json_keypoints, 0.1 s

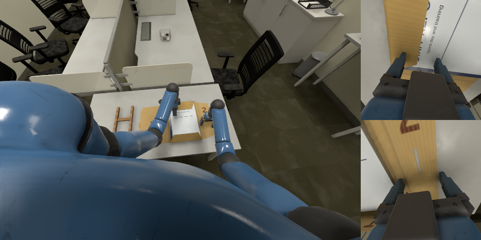R 531 -37 15, -1 4 -100, 44 -90 -4, 94. L 543 234 31, -3 -1 -100, -89 -45 3, 76. Base. Camera 89 21 809, 44 16 -88, 34 -94 0
{"right": {"points": [532.5, -40.9, 135.1, 505.9, 14.6, 17.4, 555.8, -87.8, 13.0]}, "left": {"points": [546.8, 235.6, 151.2, 500.6, 212.5, 32.8, 586.3, 255.1, 29.8]}, "base": [0.0, 0.0, 0.000]}

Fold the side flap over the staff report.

{"right": {"points": [531.5, -37.1, 131.8, 504.7, 18.4, 14.1, 554.6, -84.0, 9.7]}, "left": {"points": [548.4, 236.5, 145.6, 499.8, 212.4, 28.3, 585.7, 255.1, 23.3]}, "base": [0.0, -0.1, 0.000]}
